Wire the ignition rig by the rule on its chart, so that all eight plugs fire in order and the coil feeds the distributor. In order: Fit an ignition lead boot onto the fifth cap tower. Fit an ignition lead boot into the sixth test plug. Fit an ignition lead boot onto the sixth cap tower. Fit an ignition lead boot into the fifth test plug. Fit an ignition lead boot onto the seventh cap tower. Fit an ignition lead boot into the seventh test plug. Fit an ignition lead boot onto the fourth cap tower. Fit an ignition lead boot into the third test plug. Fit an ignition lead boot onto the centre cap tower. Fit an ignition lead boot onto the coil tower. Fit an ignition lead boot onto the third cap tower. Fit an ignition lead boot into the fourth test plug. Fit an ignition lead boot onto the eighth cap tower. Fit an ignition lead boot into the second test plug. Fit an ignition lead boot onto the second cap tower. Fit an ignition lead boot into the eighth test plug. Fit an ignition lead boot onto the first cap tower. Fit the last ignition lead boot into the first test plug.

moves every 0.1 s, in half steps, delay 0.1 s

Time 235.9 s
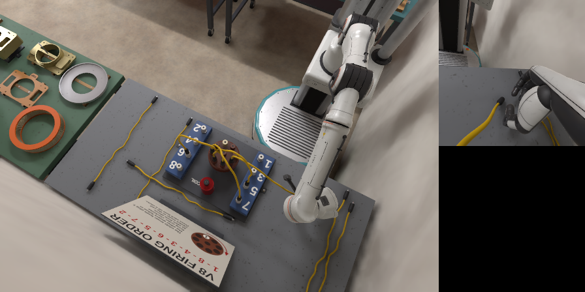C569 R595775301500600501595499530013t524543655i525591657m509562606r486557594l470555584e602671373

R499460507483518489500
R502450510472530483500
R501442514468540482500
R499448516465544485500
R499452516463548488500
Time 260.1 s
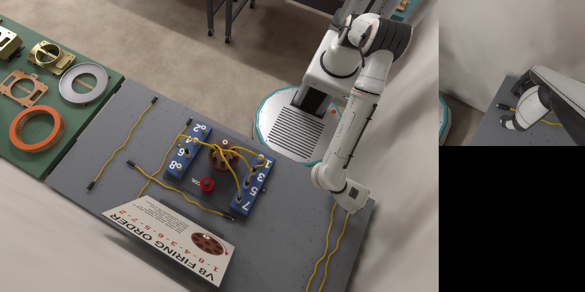C569 R627768311510598519588500453048t521519677i522614678m509562606r486557594l470556584e613641386

R498512496511490494500
R497524492519484491500
R494532489528480487500t500501499i500498499
R494542495525482490500t501505493i500493489
R499548504517488494500t501510484i501488479
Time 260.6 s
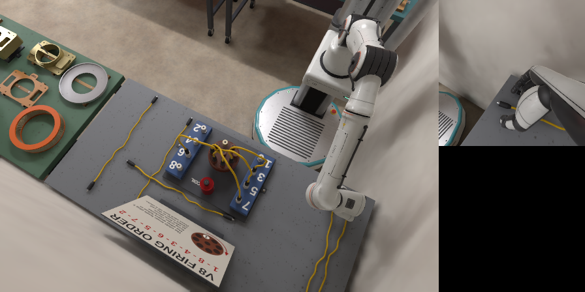C569 R626774309514592536594500465046t521520676i522612677m509562606r486557594l470556584e611656377

R502540510508494497500t501508483i502490481
R500528508t500502492i502491490
R500518506t501505492i502490498
R500516506t501510496i501495500
R502516507t500504496i501495500
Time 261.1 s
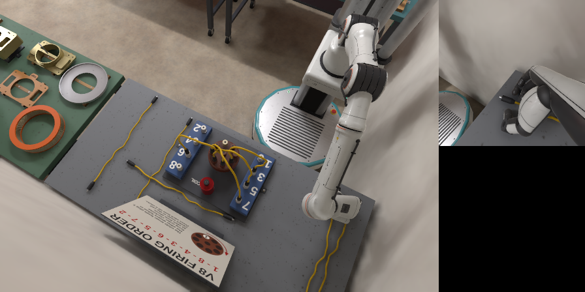C569 R626782311513590542595500469022t525534655i525593657m509562606r486557594l470556584e609668371

Ri500495500
Rt499501500
Rt499504501i500496501
Rt499505501i500496501
Rt499505501i500496501
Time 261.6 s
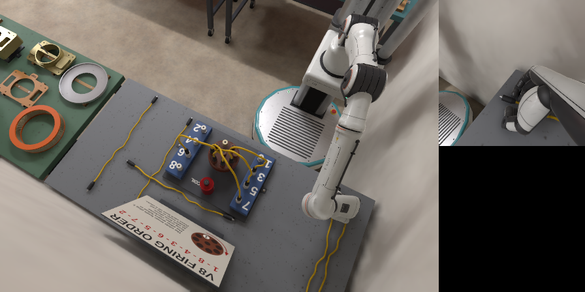C569 R626782311514590542595500469015t525538654i525587656m509562606r486557594l470556584e610668371

Rt499505501i500496501
Ri500496501
Rt499504500i501496500
Rt499504500i501495500
Rt499504500
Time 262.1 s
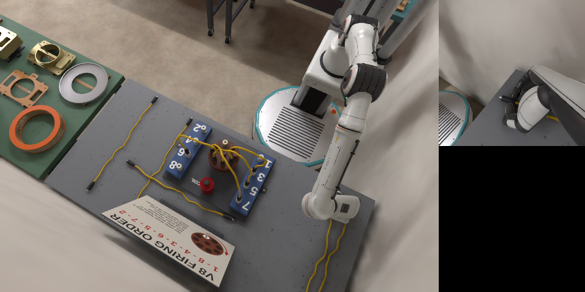C569 R626782311513590542595500469005t526545654i526581656m509562606r486557594l470556584e609668371

Rt499499501i500501501
Rt499504499i500497498m500500498r500500499l500500499
Rt500510496i501491495m500499495r500500496l501500496
Rt500516494i502486492
Rm500500495r500500496l501501496
Rt501515494i503486493m500500495r500500496l501501496
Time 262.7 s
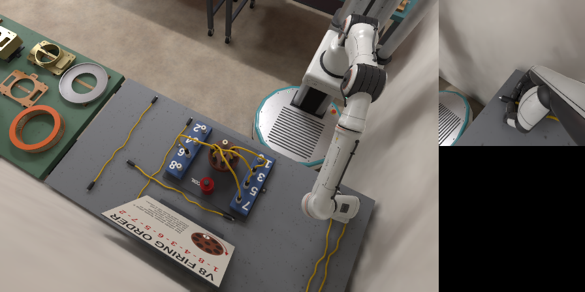C569 R626783311513590542595500469000t525548653i526578655m509561601r486557590l470556581e609668371

Rr500500496
Rm500500496r499501496l500501497
Rm500500496r499501496l500501497
R502502504
R502492504m500500496r500501496l500501497
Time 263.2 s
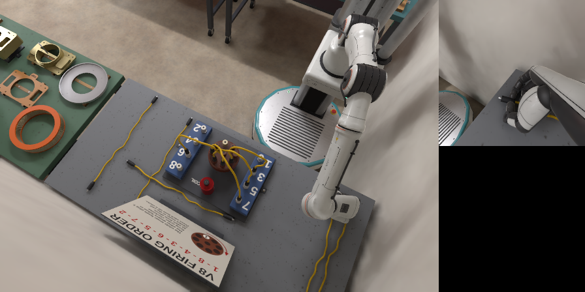C569 R626783311513590542595500469000t526548653i528578656m509561594r486558584l470558575e609668371

R502478504499498499500
R502468504493482502500t501512496i500488494m500501497r500502497l500501498
R503464506487462505500t501507498i499492497m500502498l500501498
R505478510486442506500r499502499
R502494510486426509500t502510496i502491495m500502499r499502499
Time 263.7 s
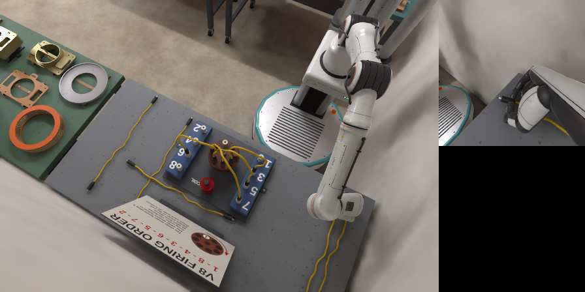C569 R626777311504593537599501489002t525547654i526578656m509563589r486560580l469559572e614665371

R491494516492414512500t502512495i502489494
R476478524501406517500t502514494i503488493l500500501
R455452532512416525500t502515493i503487492
R435428536523432532500t502516493i503486492
R425410532526450537500l501500500
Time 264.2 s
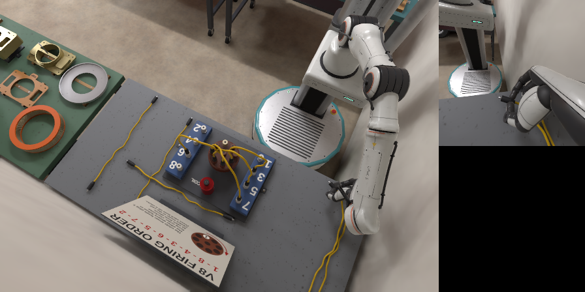C569 R619772316470592525582511557002t525548654i527578656m509564589r485561579l468560572e625666369

R426402525525464541500
R430396517520474543500
R434390510515482543500
R439386504510486542500
R443386500506488541500
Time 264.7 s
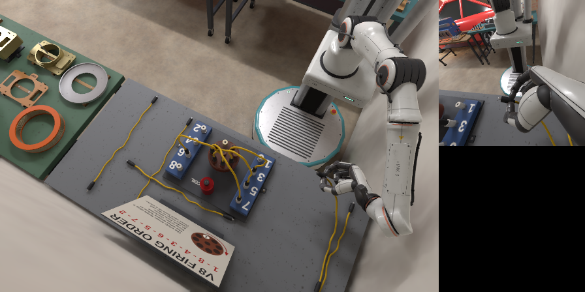C569 R596741320429567523550523584001t525548654i529578656m509564589r485561579l468560572e631657372

R449382497502492537500
R453378495497494536500
R456374495492496533500
R463374496487498529500
R467372497484500523500
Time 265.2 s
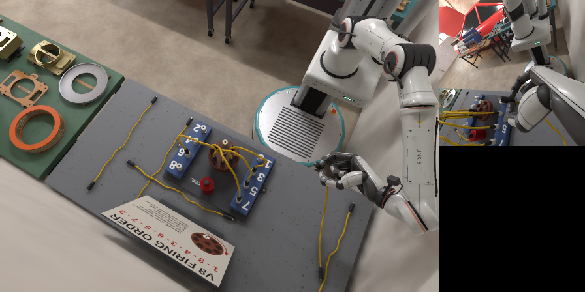C569 R582707317411542516534540585001t525548654i529578656m509564589r485561579l468560572e632647378

R470372500480500519500t504515493
R472368504472502513500
R476366508466504507500
R479362511460504499500t504514494i500487493
R484362515454502494500t504515493i500486492
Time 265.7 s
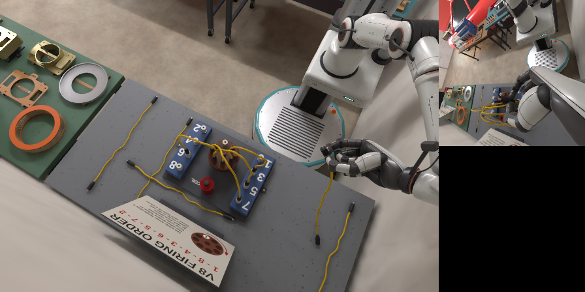C569 R575671316407535508530563571002t525548654i529578656m509564589r485561579l468560572e631635389

R489362517448498488500
R494362519443494483500
R499360518437488477500t504516492
R505362515432482476500
R510374509431476478500
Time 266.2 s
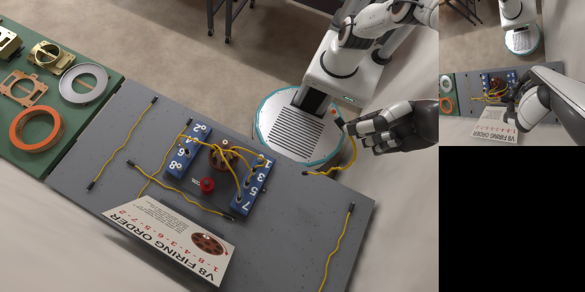C569 R573634319415549481542585532002t525548654i529578656m509564589r485561579l468560572e628620410

R514394505434470480500
R513430501441470484500
R510468501450474490500
R504508501457480493500
R499538504463484496500
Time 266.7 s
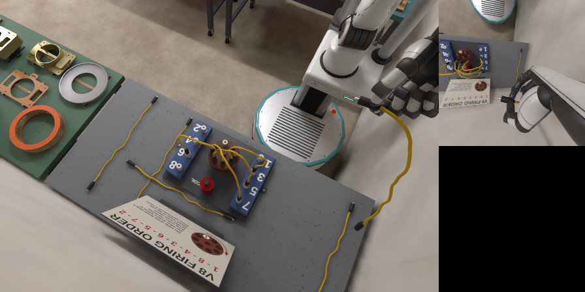C569 R577615317431539439553585495002t525548654i529578656m509564589r485561579l468560572e632611442

R493564510469488496500
R489586517474494496500
R490604523478498494500
R490618529481502491500
R492630533484504488500
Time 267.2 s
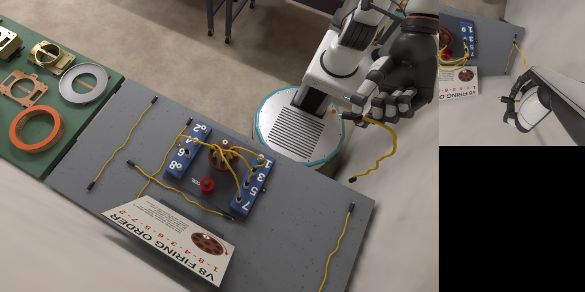C569 R575635319435525428557578476002t525548654i529578656m509564589r485561579l468560572e641612465

R497636530486506482500t505516492
R500636524490510478500
R495636520496508480500
R490638520498504485500
R476630524499502489500
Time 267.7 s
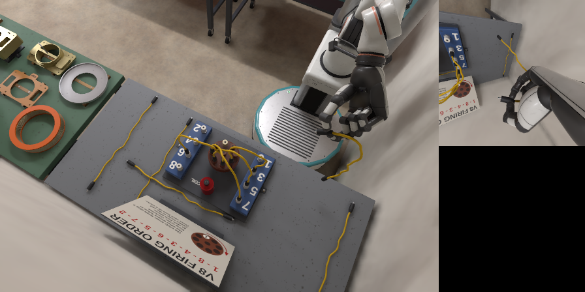C569 R574667326434527430565566464002t526548654i529578656m509564589r485561579l468560572e645613470

R462620527501502487500
R445598528499500483500
R432578530495500479500
R417566535490502475500
R400566541487502469500
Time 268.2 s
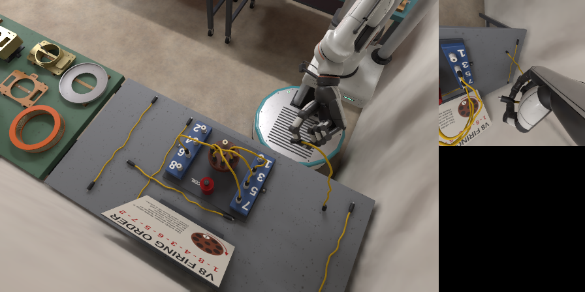C569 R561698333438535430575553460002t527548654i528578656m509564589r485561579l468560572e639610455

R390564543486502465500
R390564543486504465500
R396564543487504467500
R397562542487502469500
R401562537489502471500
